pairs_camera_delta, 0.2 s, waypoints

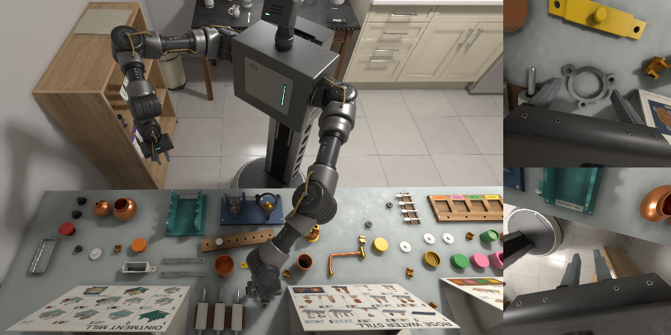R -357 -30 1074, -1 54 84, -88 39 -26, 25. L 41 460 972, -1 54 84, 100 -7 6, 92. Base. Camera 1090, 1 -54 -84

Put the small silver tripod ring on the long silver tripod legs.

R: position x=+0 y=+0 z=+0 | L: position x=+0 y=+7 z=+10 rotation rx=-0.1 ry=-0.1 rz=+0.0 | base forward=+0 left=+0 turn_left=+0.0
